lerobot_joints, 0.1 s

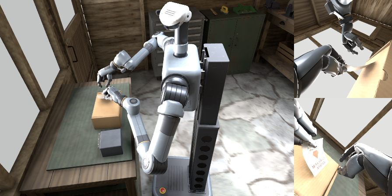R joints 33 77 -48 139 28 -55 63, 524 -134 177, 24 8 -97, 91 33 25, 9, tips 17 28 123, 25 64 125, 6 44 75, -13 41 66. L joints 12 42 -58 123 -65 -40 75, 482 -21 179, 84 -21 -50, -36 48 -80, 0, tips 16 -39 123, 24 -49 124, 6 -45 64, -14 -43 57. Torso joints 713. Base. Camera 73 878 893, 14 -77 -62, -99 -12 -7
{"right_j1.pos": 33.4, "right_j2.pos": 76.9, "right_j3.pos": -48.3, "right_j4.pos": 138.8, "right_j5.pos": 27.7, "right_j6.pos": -54.9, "right_j7.pos": 63.0, "right_grip.pos": 9, "right_thumb_x.pos": 17.1, "right_thumb_y.pos": 28.5, "right_thumb_z.pos": 123.5, "right_index_x.pos": 25.1, "right_index_y.pos": 64.2, "right_index_z.pos": 124.9, "right_middle_x.pos": 5.6, "right_middle_y.pos": 43.8, "right_middle_z.pos": 74.8, "right_ring_x.pos": -13.2, "right_ring_y.pos": 40.7, "right_ring_z.pos": 66.3, "left_j1.pos": 12.4, "left_j2.pos": 41.6, "left_j3.pos": -58.0, "left_j4.pos": 123.1, "left_j5.pos": -64.5, "left_j6.pos": -39.9, "left_j7.pos": 74.6, "left_grip.pos": 0, "left_thumb_x.pos": 15.7, "left_thumb_y.pos": -38.9, "left_thumb_z.pos": 123.5, "left_index_x.pos": 23.6, "left_index_y.pos": -49.0, "left_index_z.pos": 124.5, "left_middle_x.pos": 5.6, "left_middle_y.pos": -45.0, "left_middle_z.pos": 63.9, "left_ring_x.pos": -13.5, "left_ring_y.pos": -42.5, "left_ring_z.pos": 56.9, "t1.pos": 713.5, "forward.pos": 0.0, "left.pos": 0.0, "turn_left.pos": 0.0}

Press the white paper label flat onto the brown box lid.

{"right_j1.pos": 33.3, "right_j2.pos": 77.0, "right_j3.pos": -48.2, "right_j4.pos": 138.9, "right_j5.pos": 27.8, "right_j6.pos": -54.8, "right_j7.pos": 63.0, "right_grip.pos": 9, "right_thumb_x.pos": 16.3, "right_thumb_y.pos": 28.6, "right_thumb_z.pos": 124.1, "right_index_x.pos": 24.6, "right_index_y.pos": 63.8, "right_index_z.pos": 125.0, "right_middle_x.pos": 5.6, "right_middle_y.pos": 43.8, "right_middle_z.pos": 74.7, "right_ring_x.pos": -13.2, "right_ring_y.pos": 40.7, "right_ring_z.pos": 66.4, "left_j1.pos": 9.3, "left_j2.pos": 44.7, "left_j3.pos": -56.5, "left_j4.pos": 121.2, "left_j5.pos": -71.8, "left_j6.pos": -37.1, "left_j7.pos": 83.4, "left_grip.pos": 0, "left_thumb_x.pos": 17.7, "left_thumb_y.pos": -42.8, "left_thumb_z.pos": 122.4, "left_index_x.pos": 23.7, "left_index_y.pos": -44.8, "left_index_z.pos": 123.2, "left_middle_x.pos": 5.6, "left_middle_y.pos": -43.9, "left_middle_z.pos": 67.0, "left_ring_x.pos": -13.5, "left_ring_y.pos": -41.5, "left_ring_z.pos": 59.5, "t1.pos": 713.3, "forward.pos": 0.1, "left.pos": 0.0, "turn_left.pos": 0.0}
